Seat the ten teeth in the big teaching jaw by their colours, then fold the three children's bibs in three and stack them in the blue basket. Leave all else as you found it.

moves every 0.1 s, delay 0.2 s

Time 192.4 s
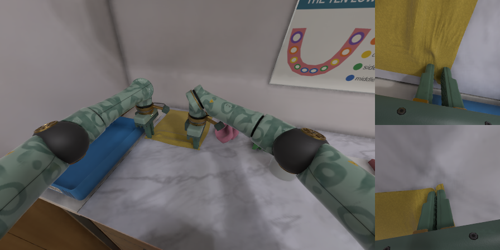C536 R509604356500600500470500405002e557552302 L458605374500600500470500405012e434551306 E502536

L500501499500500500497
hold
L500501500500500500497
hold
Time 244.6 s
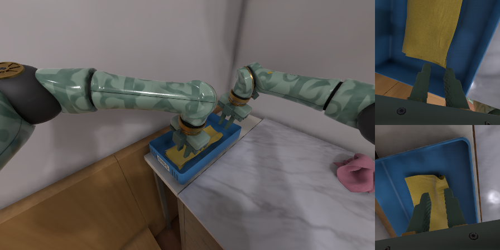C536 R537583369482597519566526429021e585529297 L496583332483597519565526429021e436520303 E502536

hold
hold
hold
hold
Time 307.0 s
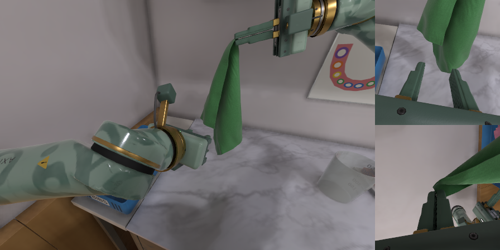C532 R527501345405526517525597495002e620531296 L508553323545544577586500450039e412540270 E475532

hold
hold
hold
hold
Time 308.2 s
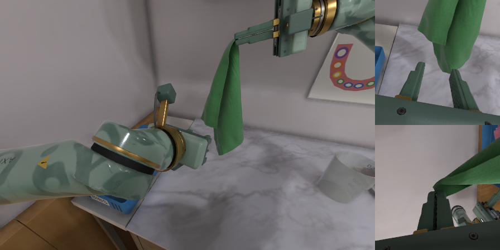C532 R527501345405526517525597495002e620531296 L508553323545544577586500450039e412540270 E475532

hold
hold
hold
hold
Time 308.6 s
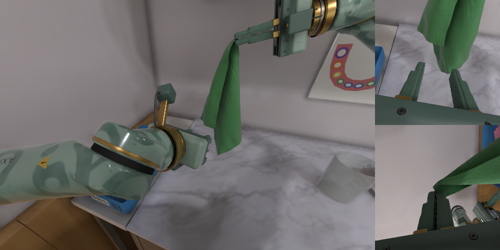C532 R527501345405526517525597495002e620531296 L508553323545544577586500450039e412540270 E475532

hold
hold
hold
hold
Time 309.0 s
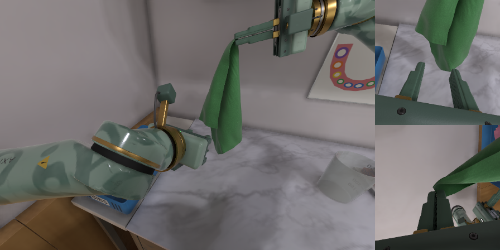C532 R527501345405526517525597495002e620531296 L508553323545544577586500450039e412540270 E475532

hold
hold
hold
hold
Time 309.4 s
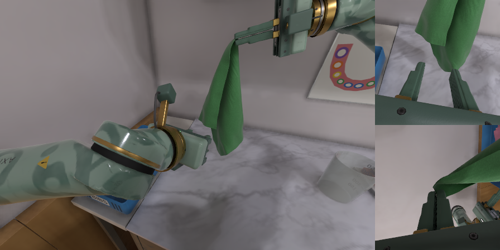C532 R527501345405526517525597495002e620531296 L508553323545544577586500450039e412540270 E475532

hold
hold
hold
hold
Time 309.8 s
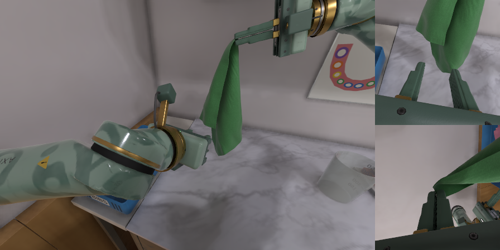C532 R527501345405526517525597495002e620531296 L508553323545544577586500450039e412540270 E475532

hold
hold
hold
hold
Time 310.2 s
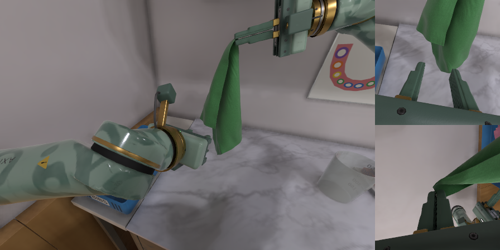C532 R527501345405526517525597495002e620531296 L508553323545544577586500450039e412540270 E475532

hold
hold
hold
hold
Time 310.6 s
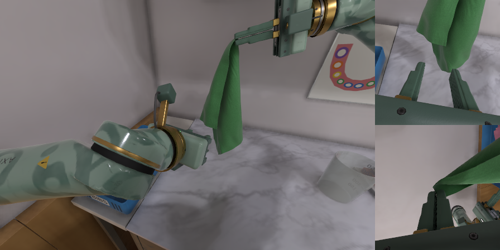C532 R527501345405526517525597495002e620531296 L508553323545544577586500450039e412540270 E475532

hold
hold
hold
hold
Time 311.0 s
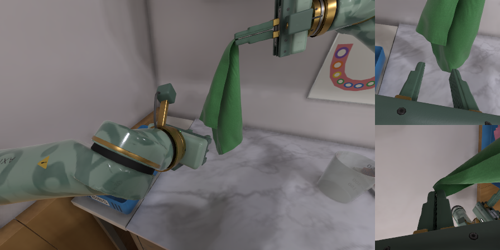C532 R527501345405526517525597495002e620531296 L508553323545544577586500450039e412540270 E475532

hold
hold
hold
hold
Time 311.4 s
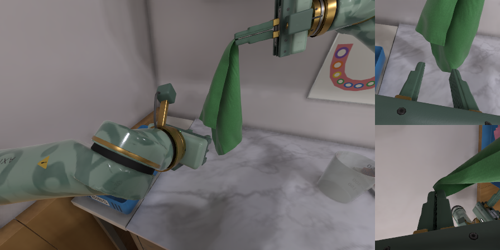C532 R527501345405526517525597495002e620531296 L508553323545544577586500450039e412540270 E475532

R500499500498502501500
R500499500495504503500
R500499500492505504500
R500499501491506505500
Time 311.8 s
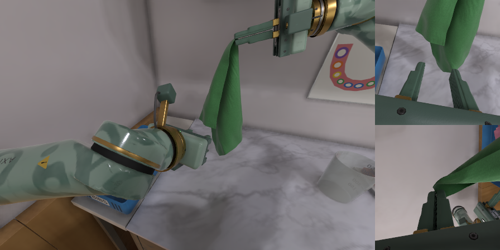C532 R527501345405525519523597491002e621532296 L508553323545544577586500450039e412540270 E475532

R500499501490507505500
R501499501490508506500
R501498501490508506500
R501498501490508505500
